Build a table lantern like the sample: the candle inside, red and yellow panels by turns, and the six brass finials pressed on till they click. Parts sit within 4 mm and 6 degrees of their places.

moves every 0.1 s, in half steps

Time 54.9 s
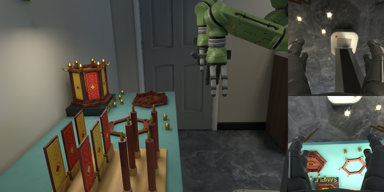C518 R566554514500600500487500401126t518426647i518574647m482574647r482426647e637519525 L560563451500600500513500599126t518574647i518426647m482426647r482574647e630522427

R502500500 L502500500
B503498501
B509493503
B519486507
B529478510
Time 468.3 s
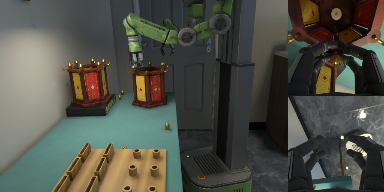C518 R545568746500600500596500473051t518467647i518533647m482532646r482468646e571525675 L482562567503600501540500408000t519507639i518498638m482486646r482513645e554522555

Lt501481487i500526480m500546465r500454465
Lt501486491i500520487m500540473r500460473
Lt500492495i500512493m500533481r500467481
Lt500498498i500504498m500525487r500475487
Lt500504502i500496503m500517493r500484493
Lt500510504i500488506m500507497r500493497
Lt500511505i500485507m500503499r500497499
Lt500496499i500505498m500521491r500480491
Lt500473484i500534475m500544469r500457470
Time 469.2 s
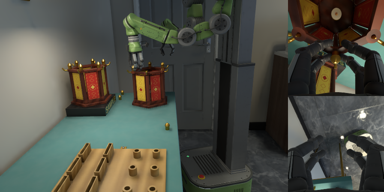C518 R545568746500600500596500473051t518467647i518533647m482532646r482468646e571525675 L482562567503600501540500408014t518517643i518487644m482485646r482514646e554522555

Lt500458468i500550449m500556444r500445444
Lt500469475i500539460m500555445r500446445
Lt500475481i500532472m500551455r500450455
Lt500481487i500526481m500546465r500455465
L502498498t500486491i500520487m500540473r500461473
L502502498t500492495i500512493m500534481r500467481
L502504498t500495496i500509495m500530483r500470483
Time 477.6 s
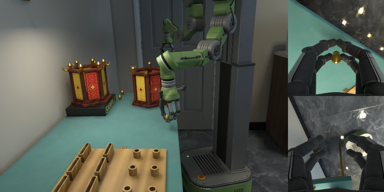C518 R545568745500600500596500473051t518467647i518533647m482532646r482468646e571525675 L521603480503600502541500409000t518507646i518494646m482485647r482517646e576538529

L492456521500508502500
L474436546500516500500
L461426572500524500500
L451424590500530500500
L449422598502532500500
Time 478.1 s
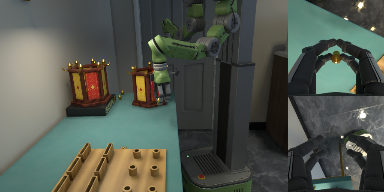C518 R545568745500600500596500473051t518467647i518533647m482532646r482468646e571525675 L512586496503600500523500403000t518507646i518494646m482485647r482517646e576535534

L450416594502532500500
L451412590502532500500
L449412588502530500500
L451416590502530500500
L452420594502530500500
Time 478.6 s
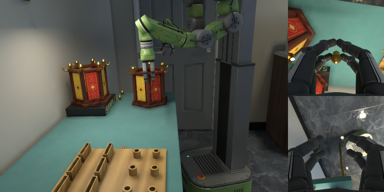C518 R545568745500600500596500473051t518467647i518533647m482532646r482468646e571525675 L499565520503600500495500400000t518507646i518494646m482485647r482517646e569525539

L458428604502532500500
L467438614502532500500
L475450621502532502500
L483460625502532502500
L484472627502532500500
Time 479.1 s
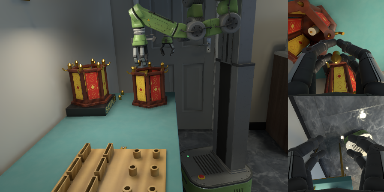C518 R545568746500600500596500473051t518467647i518533647m482532646r482468646e571525675 L491551551502600499467500406000t518507646i518494646m482485647r482517646e563515548

L484480629502534498500
L482490629502532498500
L478498626502530498500
L478510610500526500500
L484528576500520500500
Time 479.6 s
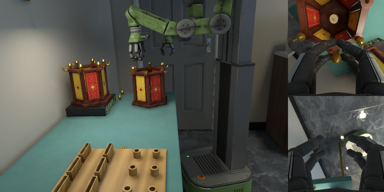C518 R545568746500600500596500473051t518467647i518533647m482532646r482468646e571525675 L485551582504600498443500418000t518507646i518494646m482485647r482517646e554511561

L493534544502512500500
L499524514
L500510500
hold
hold
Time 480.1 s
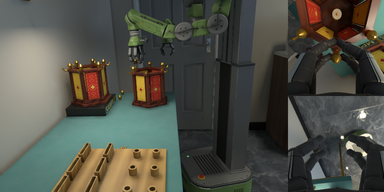C518 R545568745500600500596500473051t518467647i518533647m482532646r482468646e571525675 L484555586503600499440501420000t518507646i518494646m482485647r482517646e552515563

hold
hold
L502504498
L504510499
L505516497
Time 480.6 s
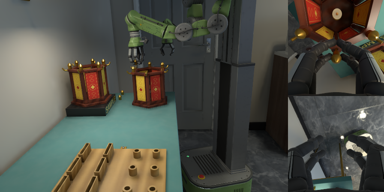C518 R545568746500600500596500473051t518467647i518533647m482532646r482468646e571525675 L484557586503600499441501420000t518507646i518494646m482485647r482517646e552516563

L504516499e502504498
L502516498e500502498
L502514498e500506500
L504518499e502510500
L502518498
